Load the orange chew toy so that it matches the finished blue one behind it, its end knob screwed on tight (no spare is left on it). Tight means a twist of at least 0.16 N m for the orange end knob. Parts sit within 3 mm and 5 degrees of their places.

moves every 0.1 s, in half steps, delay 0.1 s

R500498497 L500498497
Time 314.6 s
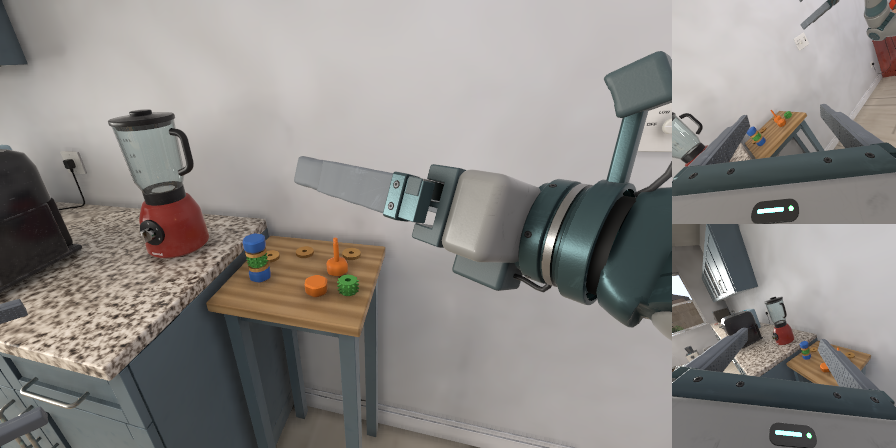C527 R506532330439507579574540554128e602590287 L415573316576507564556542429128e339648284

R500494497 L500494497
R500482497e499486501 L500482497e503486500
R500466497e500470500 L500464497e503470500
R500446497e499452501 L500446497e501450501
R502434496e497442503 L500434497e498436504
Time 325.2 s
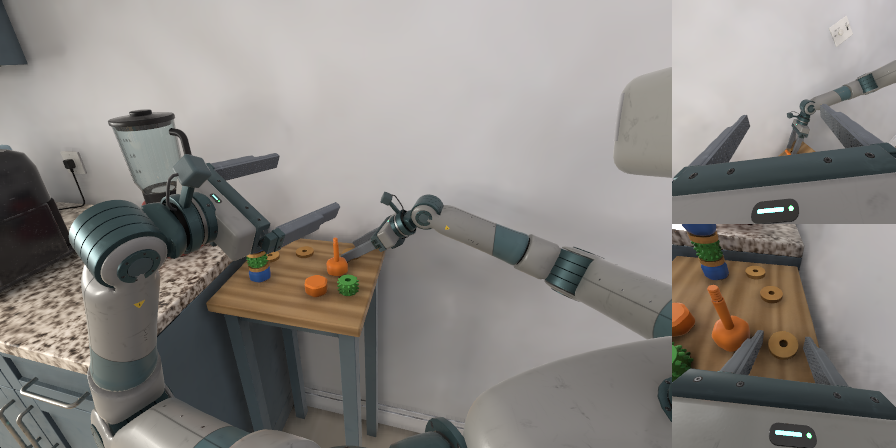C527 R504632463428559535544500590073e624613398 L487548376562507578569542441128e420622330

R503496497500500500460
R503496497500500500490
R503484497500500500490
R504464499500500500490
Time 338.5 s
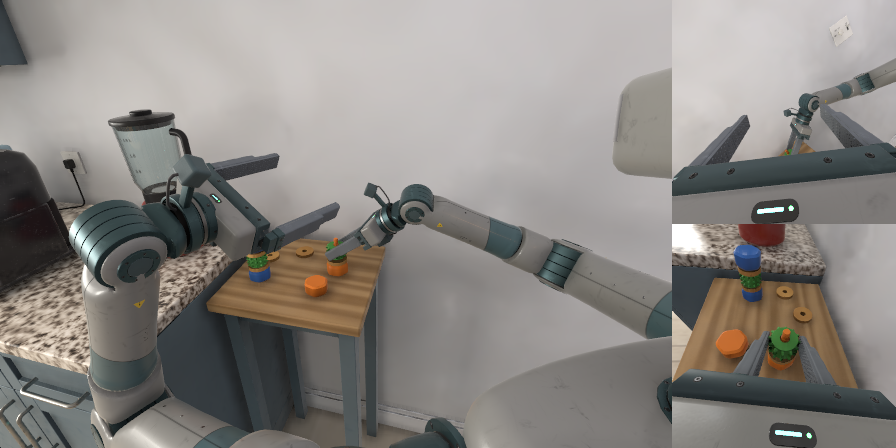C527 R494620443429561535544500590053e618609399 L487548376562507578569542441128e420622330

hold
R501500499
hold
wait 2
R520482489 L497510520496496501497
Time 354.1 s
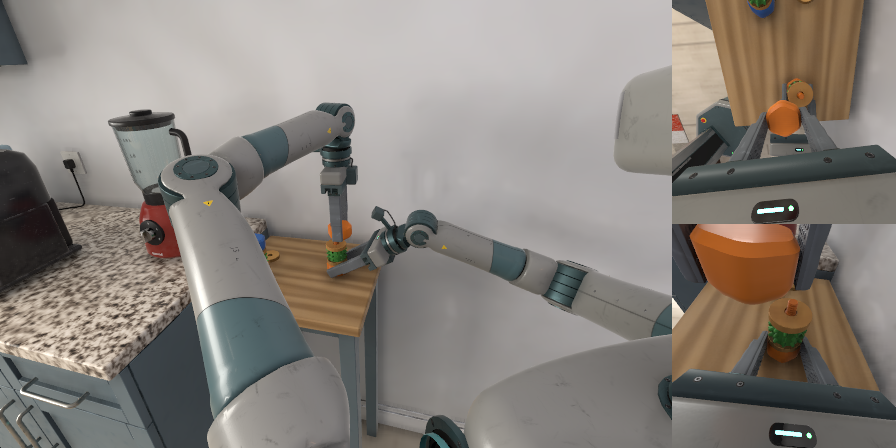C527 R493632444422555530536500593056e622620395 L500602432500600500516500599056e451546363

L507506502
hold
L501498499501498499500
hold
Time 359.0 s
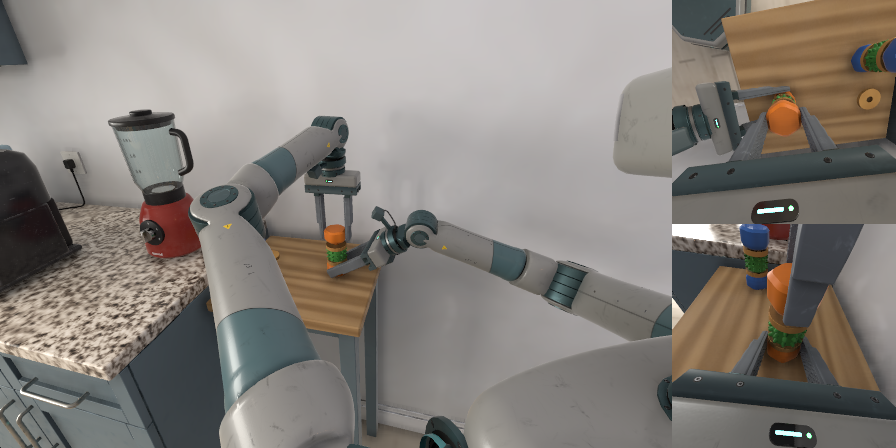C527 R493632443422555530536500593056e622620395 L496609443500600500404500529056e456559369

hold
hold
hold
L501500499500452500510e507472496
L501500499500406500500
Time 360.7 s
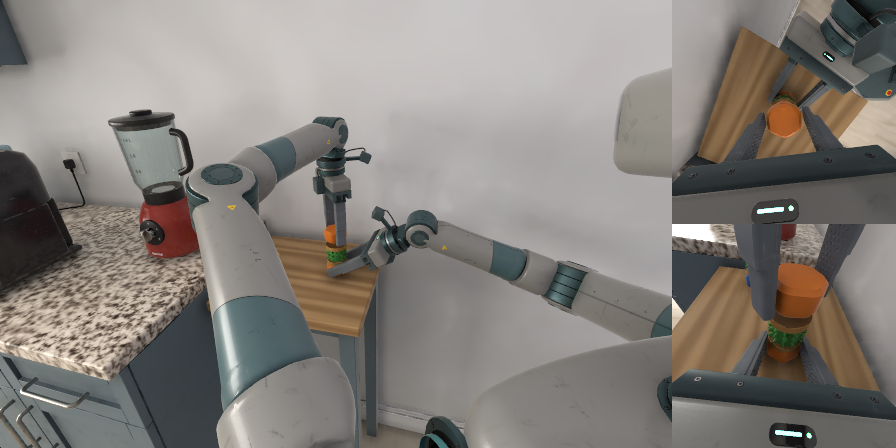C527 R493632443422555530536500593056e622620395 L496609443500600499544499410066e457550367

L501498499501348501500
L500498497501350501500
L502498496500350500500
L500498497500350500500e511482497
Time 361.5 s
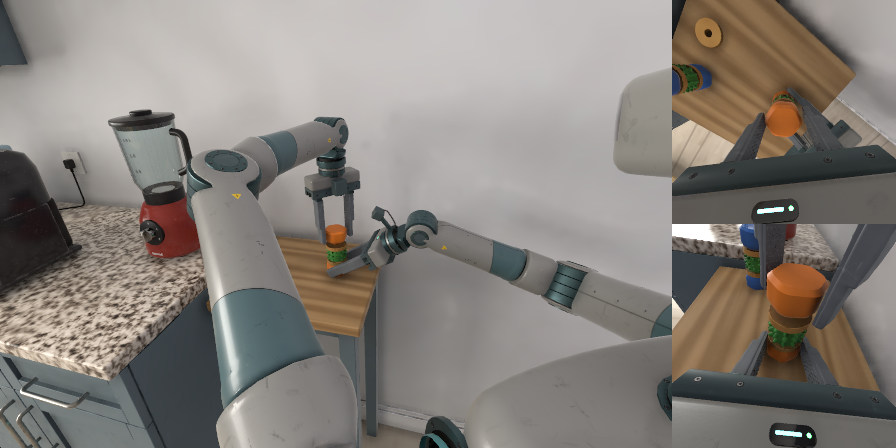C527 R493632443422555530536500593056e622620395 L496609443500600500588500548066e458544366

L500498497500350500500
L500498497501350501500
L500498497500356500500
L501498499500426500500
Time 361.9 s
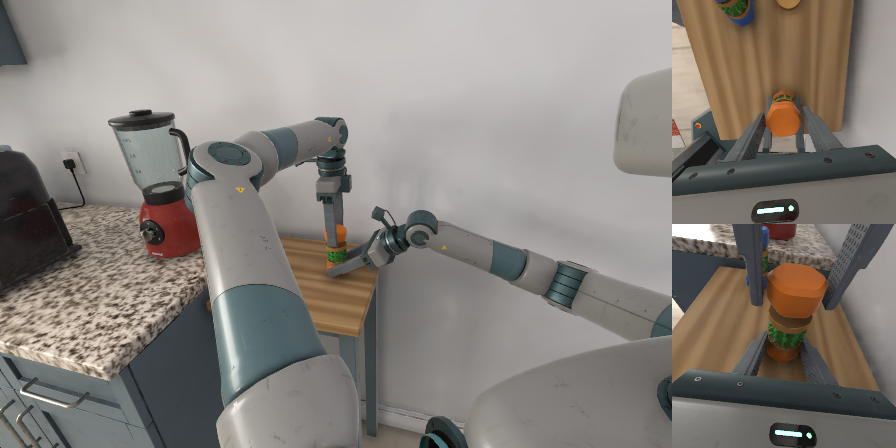C527 R493632443422555530536500593056e622620395 L496609443500600500511500599066e459541365

L503498497500518500483
L500498497500594500500
L500498497500632500500
L500498497500646500500e500522508
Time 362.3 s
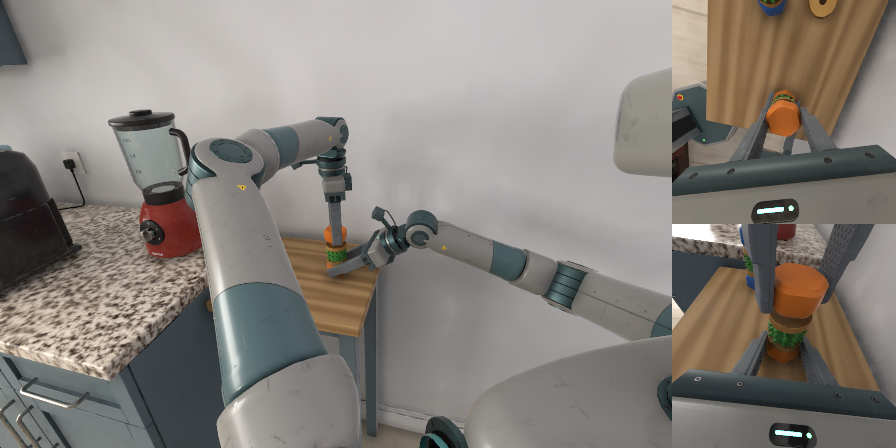C527 R493632443422554530536500593056e622620395 L496609443500600500499500600056e460541365

L500498497500650500500
L500498497501650501504
L501498499501650501500
L501498499500650500500
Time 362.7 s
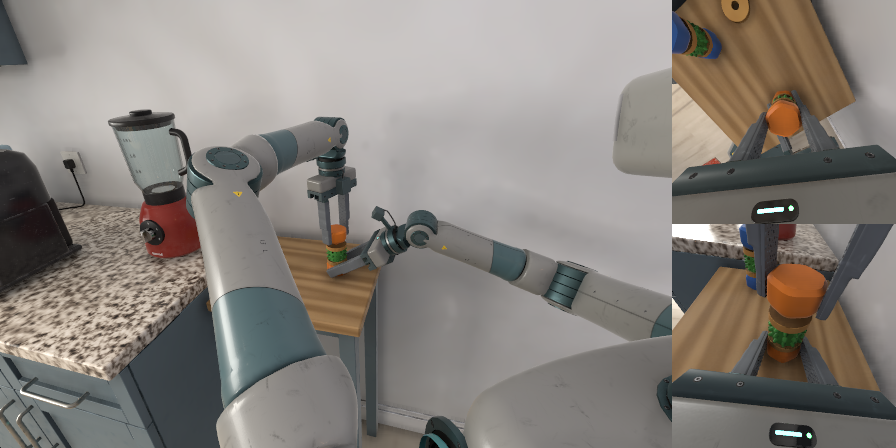C527 R493632444422554530536500593056e622620395 L496609442500600500573500568056e458544366

L501498499500652500500
L501498499501652499500
L501498499501652499500
L501498499501652499500e501518507
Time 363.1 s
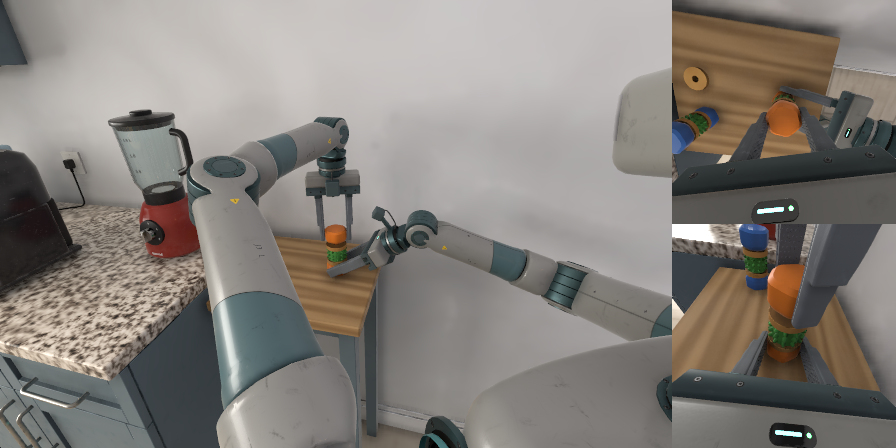C527 R493632444422554530536500593056e622620395 L496610442500600499599500489056e458548367

L501498499501650499500
L501498499501650499500
L503498497501650499500
L503498497500652500500
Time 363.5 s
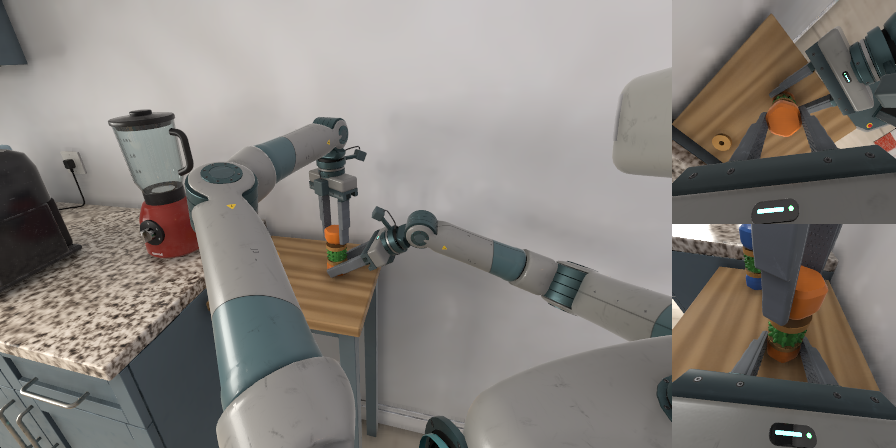C527 R493632444422554530536500593056e622620395 L496610443500600500557500418056e457550367

L503498497500652500500
L503498497500652500500
L503498497500652500500
L503498497500650500500e504512504
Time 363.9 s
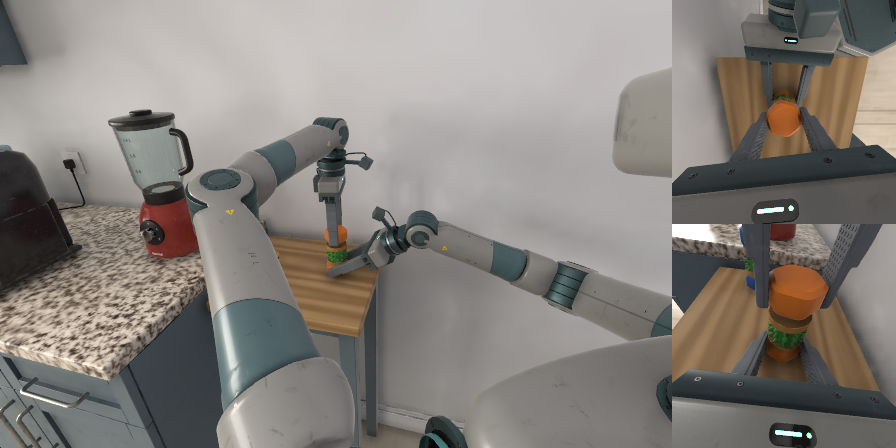C527 R493632444422554530536500593056e623620395 L496610443500600500475500403056e456553368

L503498497500650500500
L502498496500650500500
L502498496499652499500
L500498497499652499500
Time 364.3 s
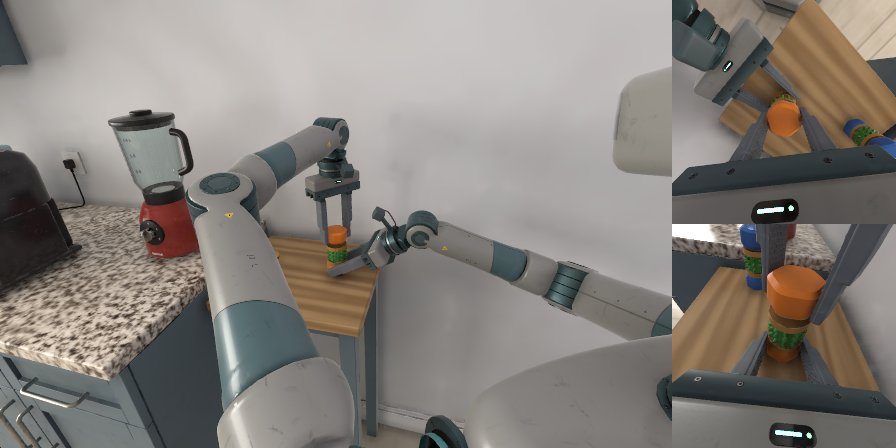C527 R493632443422554530536500593056e623620395 L496610443499600500411499455056e456554368

L501498499500622500500
L501498499500576500500
hold
L502498496
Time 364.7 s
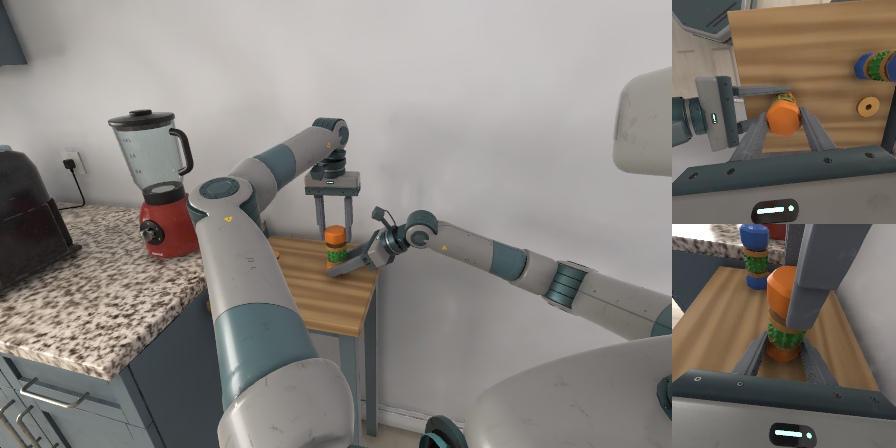C527 R493632443422554530536500593056e622620395 L496610443500600500403500524056e456556369

hold
hold
L502498496500452500511e507486499
L502498496500404500500
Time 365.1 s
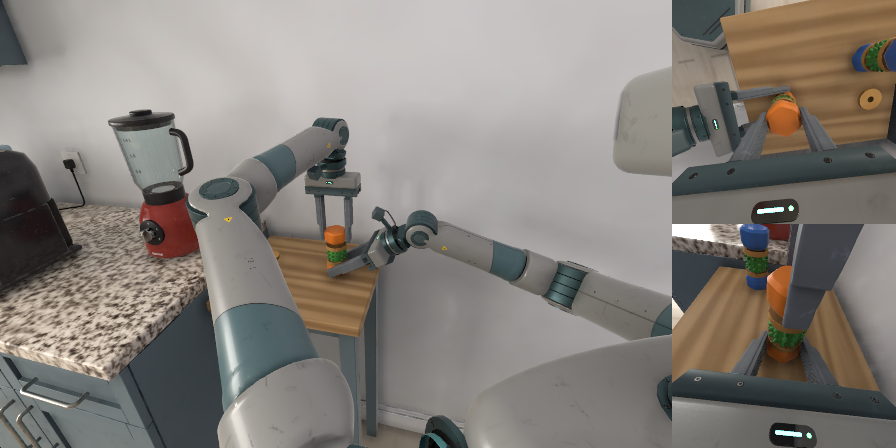C527 R493632443422554530536500593056e622620395 L496610443500600500404500529056e456556368

L500498497500368500500
L501498499501356499500
L500498500501352499500
L501498499501350499500e507490502
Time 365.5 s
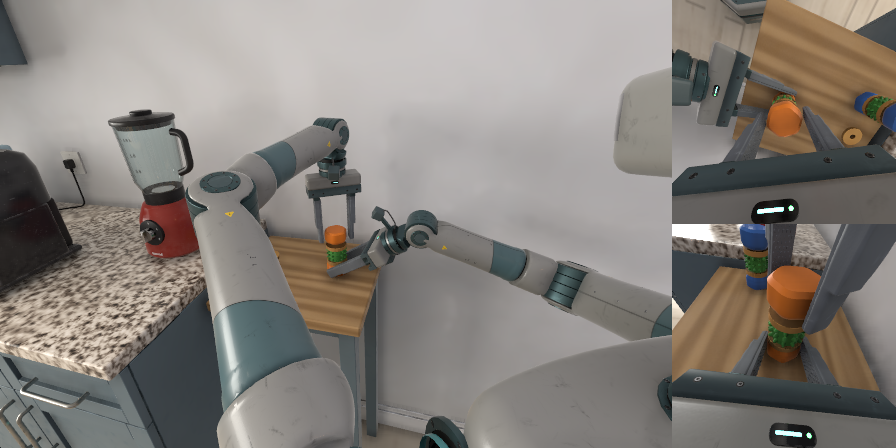C527 R493632443422554530536500593056e622620395 L496610442500600500405500468067e456553368

L500496497500348500500
L500498497500348500500
L500498497500348500500
L500498497500350500500
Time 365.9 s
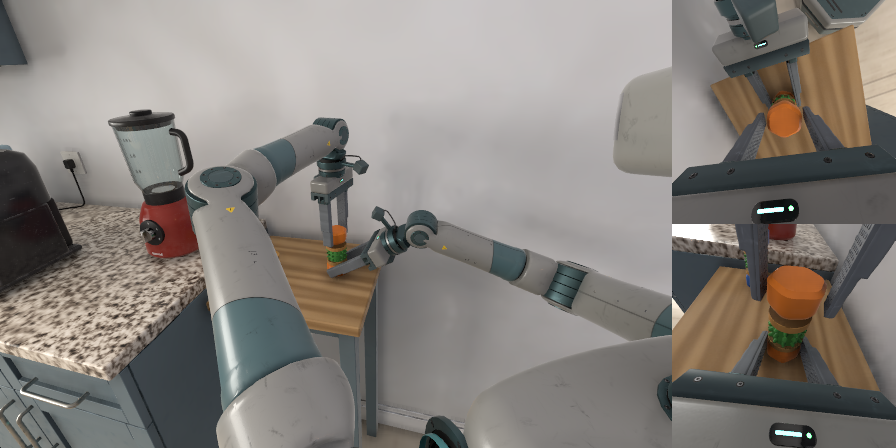C527 R493632443422554530536500593056e622620395 L496610443500600500462500408067e457551367

L501498499501350499500e507486499
L501498499501350499500
L503496497500350500500
L502498496500348500500
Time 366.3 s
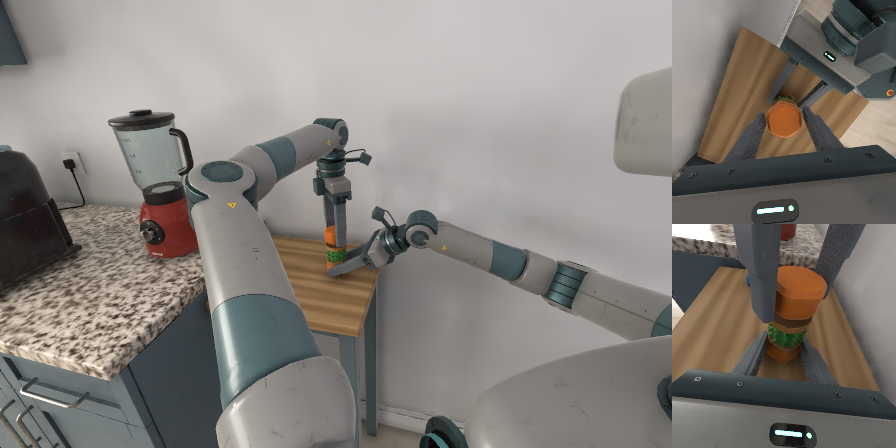C527 R493632443422554530536500593056e622620395 L496610443500600500544500410067e457549367

L501498499500348500500
L500498497500348500500
L500498497500350500500e513482499
L500498497500350500500
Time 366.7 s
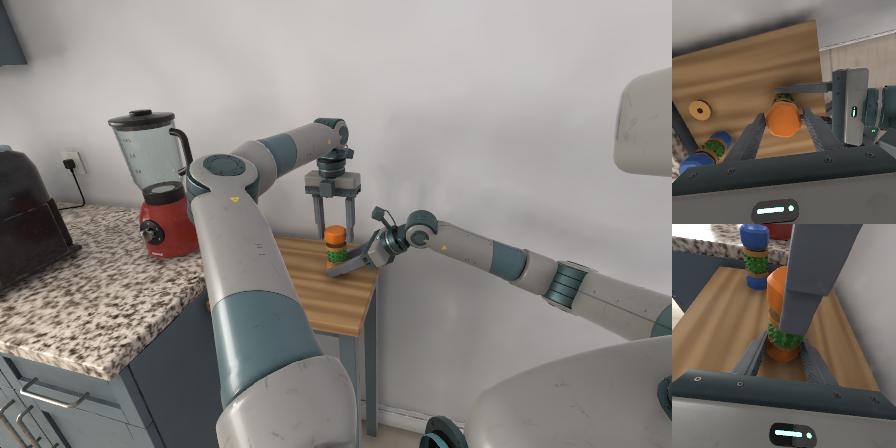C527 R493632443422554530536500593056e622620395 L496610443500600500597500475067e458546366

L501498499500350500500
L501496499501350501500
L500498497500348500500
L500498497500348500500
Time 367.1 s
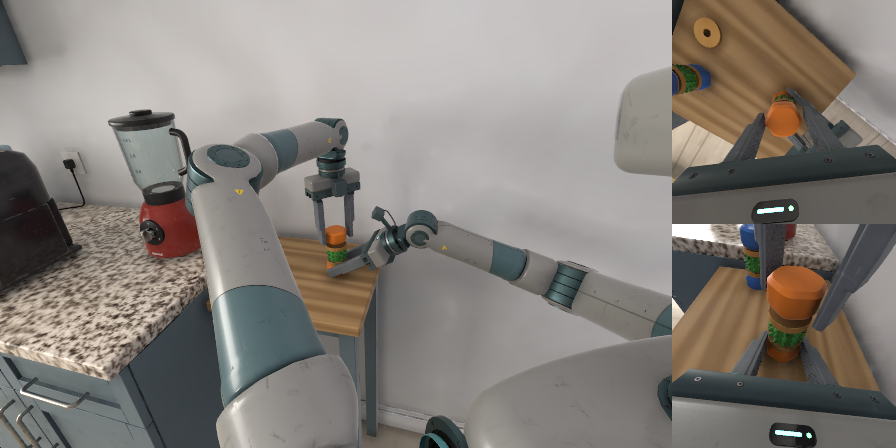C527 R493632443422554530536500593056e622620395 L496610443500600500583500556067e459542365

L500498497500348500500
L501498499500350500500e523478501
L500498497500356500500
L501496499500428500500
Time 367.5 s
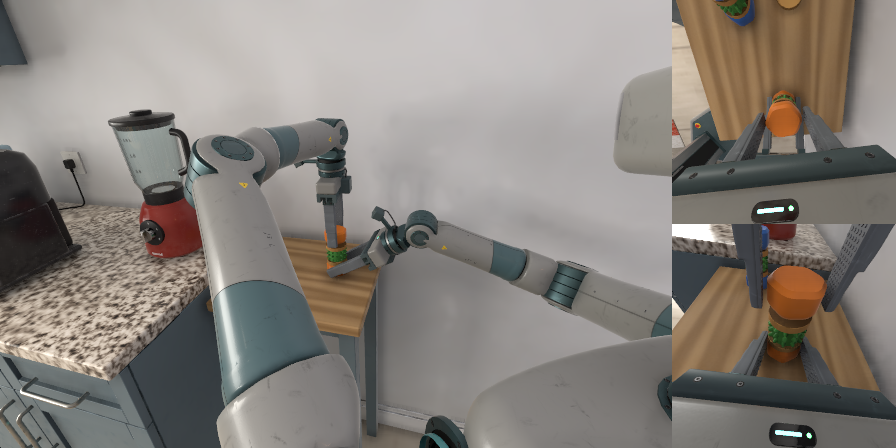C527 R493632443422554530536500593056e622620395 L496610443500600500511500599067e461539365

L502498496500522500482
L500498497500598500500
L500498497500636500500
L500500497500648500500
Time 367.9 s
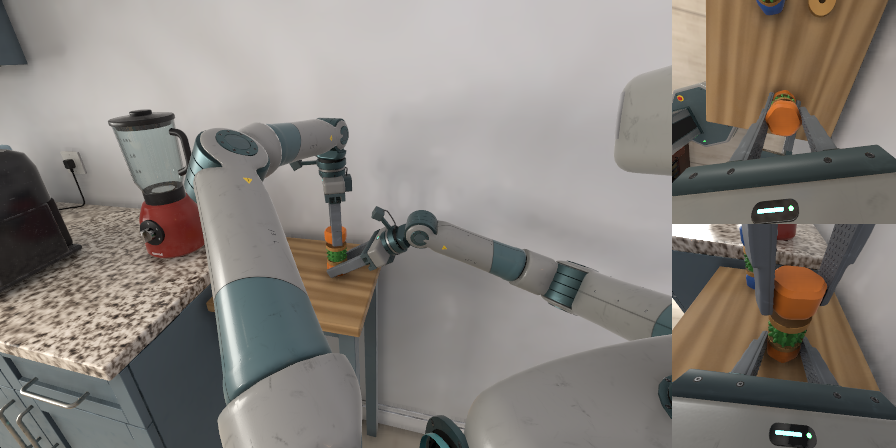C527 R493632443422554530536500593056e622620395 L496610443500600500491500600056e461538364

L500500497501650501500
L500500497501650501500
L500500500500650500500
L500500500500652500500e500524508
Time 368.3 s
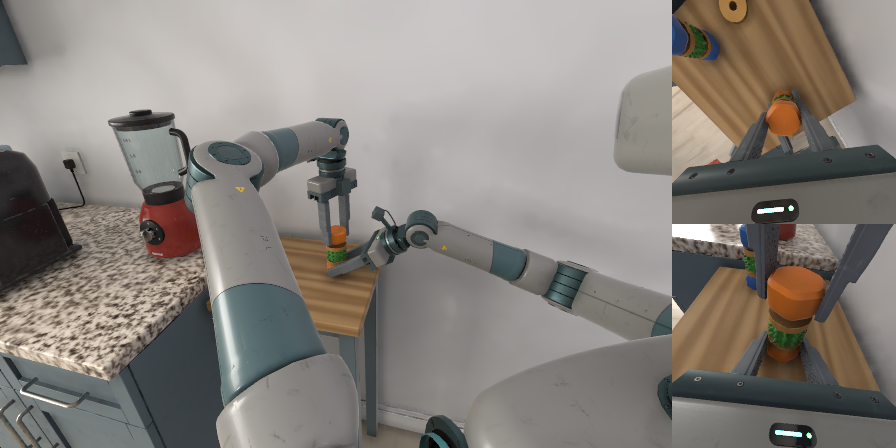C527 R493632444422554530536500593056e622620395 L496610442500600500575500567056e459542365

L500500500500652500500
L501500499501652499500
L501500499501650499500
L501500499501650499500
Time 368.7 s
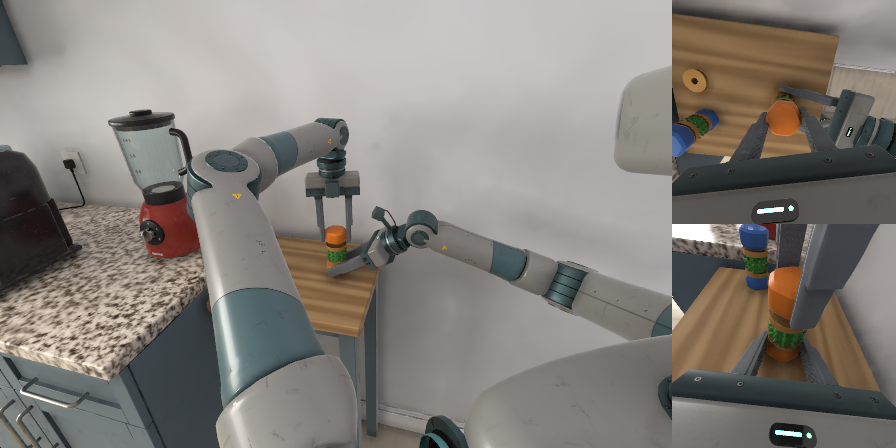C527 R493632444422554530536500593056e622620395 L496610442500600499599500487056e458545366

L501500499501650499500
L503498500501652499500
L504498499500652500500
L504498499500652500500e507516507
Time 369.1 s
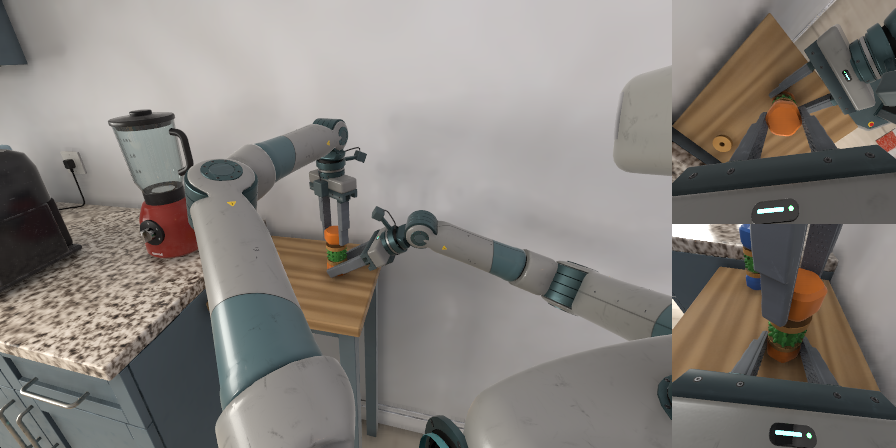C527 R493632444422554530536500593056e622620395 L496610442500600500564500423056e457549367

L503498497500652500500
L503498497501652499500
L503498497501650499500
L503498497500650500500
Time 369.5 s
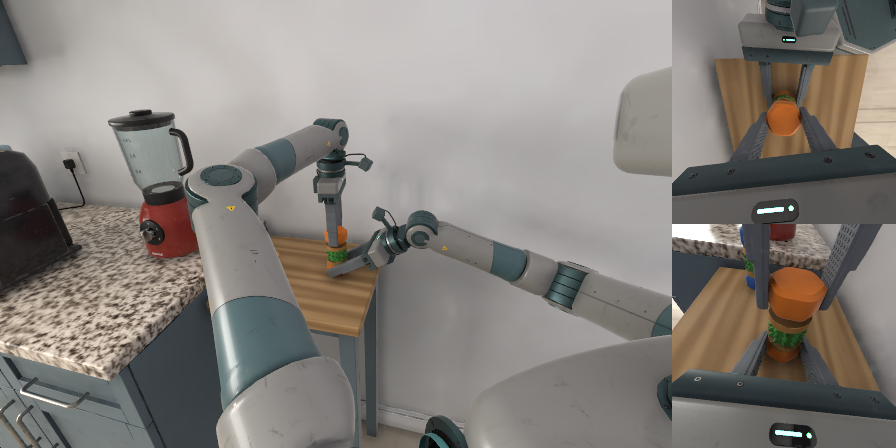C527 R493632444421554530536500593056e623620395 L496610443500600500484500401056e456551367

L503498497500650500500
L503498497500652500500
L503498497500652500500e505512506
L502498496500650500500
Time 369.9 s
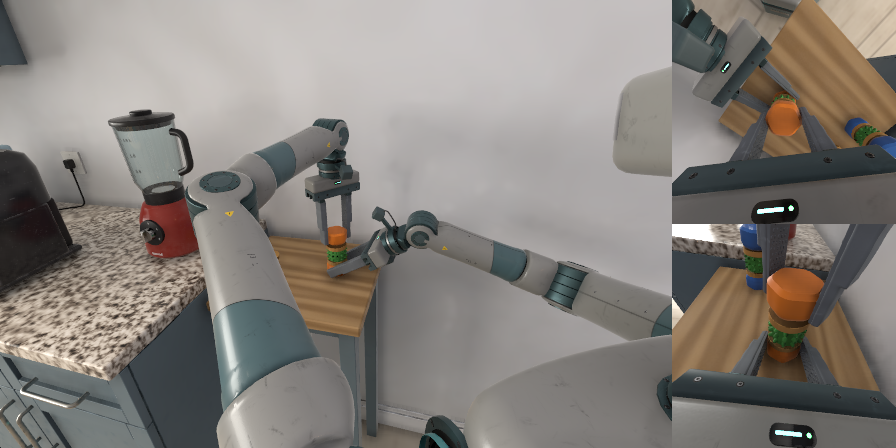C527 R493632443422554530536500593056e623620395 L496610443500600500410500457056e456554368

L502498496500618500500
L502498496500570500500
hold
hold
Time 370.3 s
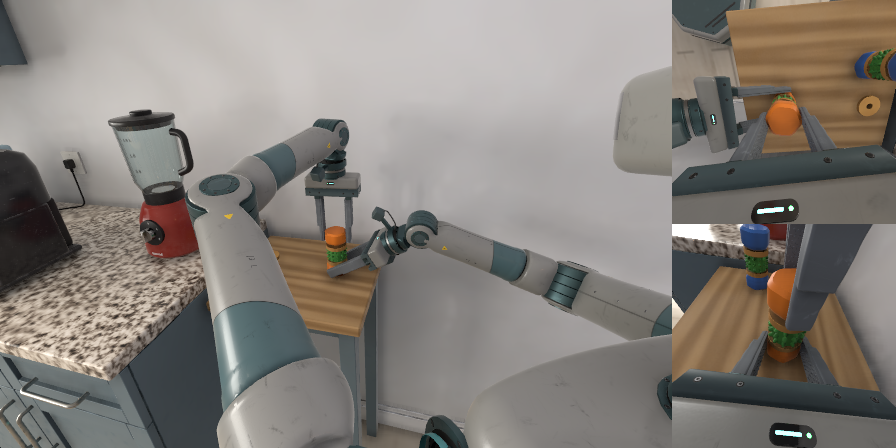C527 R493632443422554530536500593056e623620395 L496611443500600500403500524056e456555368

hold
hold
L500498497500454500511e510480499
L500498497500406500500
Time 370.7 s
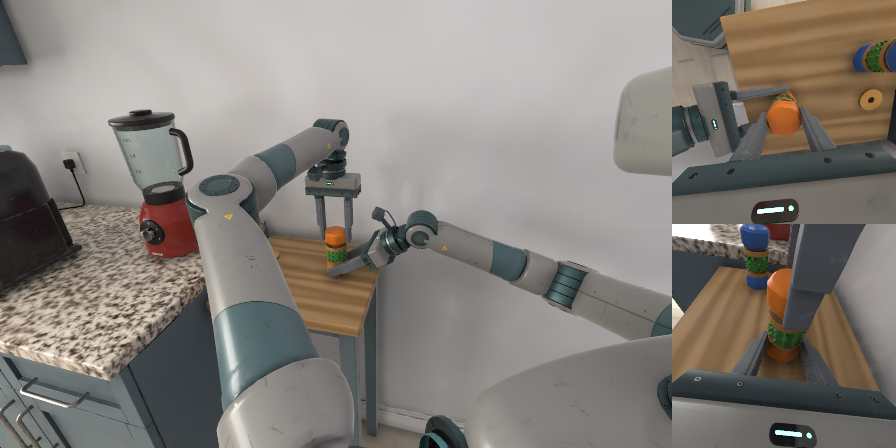C527 R493632443422554530536500593056e623620395 L496611443499600500404500529056e456555368

L500498497500368500500
L501498499501354499500e509480497
L501498499501350499500
L501498499501350499500
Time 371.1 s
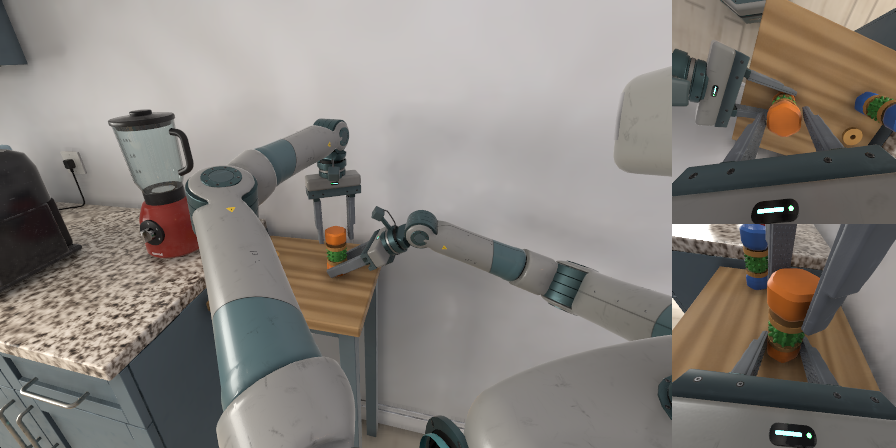C527 R493632443422555530536500593056e622620395 L496611443500600500405499468067e457551367

L502496496500350500500
L500498497500350500500
L501498499500350500500
L500498497500348500500
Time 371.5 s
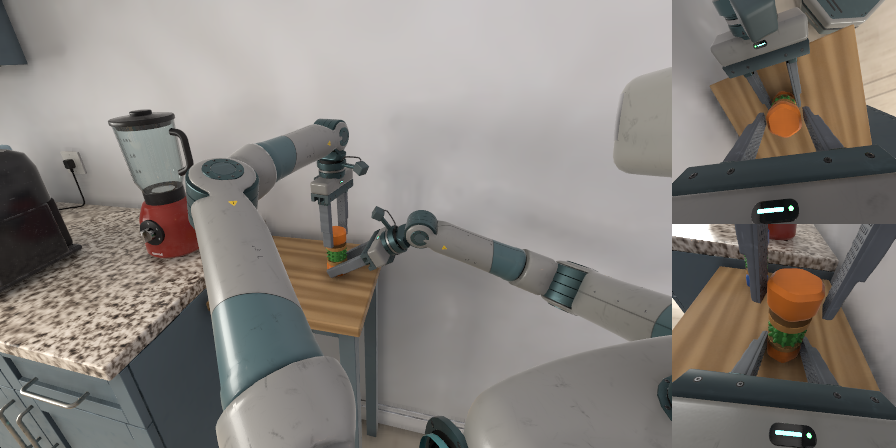C527 R493632443422555530536500593056e622620395 L496611442500600500461500408067e457548367

L500498497501350499500
L500498497501354499500
L501498499500358500500
L501498499500356500500
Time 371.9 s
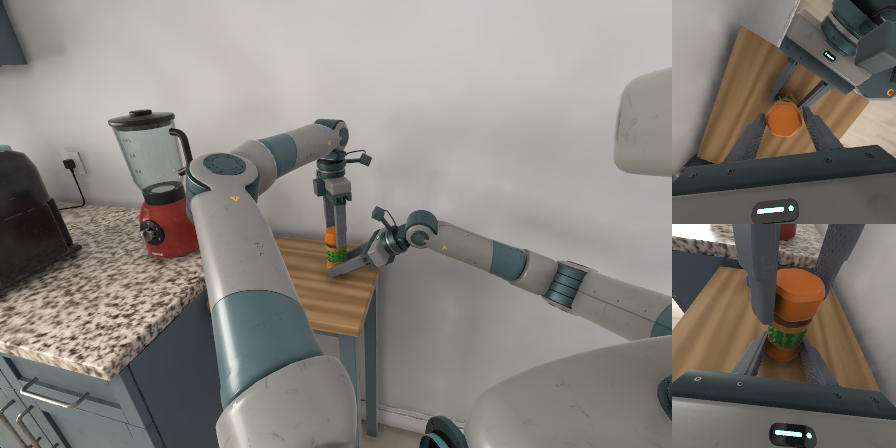C527 R493632443422554530536500593056e622620395 L496611442500600500534500406067e458546366

L501498499500354500500
L500496497500352500500
L500498497500350500500e514482498
L500498497500350500500
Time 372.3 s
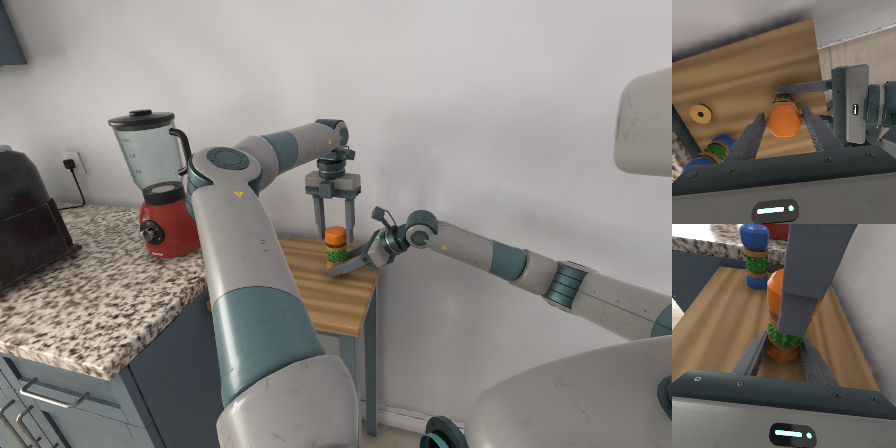C527 R493632443422554530536500593056e622620395 L496611443500600500592500461067e459543366

L500498497500348500500
L501496499501348501500
L500498497500348500500
L503498497500348500500
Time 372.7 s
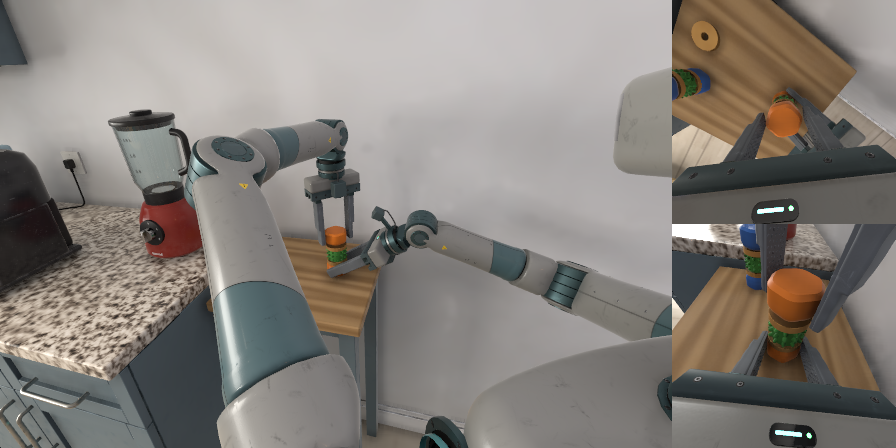C527 R493632443422555530536500593056e622620395 L496611443500600500585500553067e460539365

L500498497500346500500e524478499
L500498497500344500500
L500496497500348500500
L501498499500422500500
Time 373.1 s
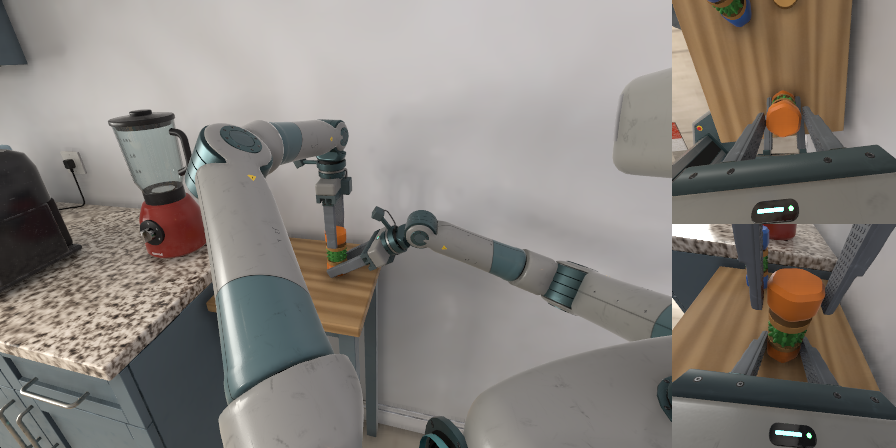C527 R493632443422554530536500593056e622620395 L496611443500600500514500599067e463535364

L501498499500520500482
L500498497500600500500
L500500497500638500500
L500498497501650501500
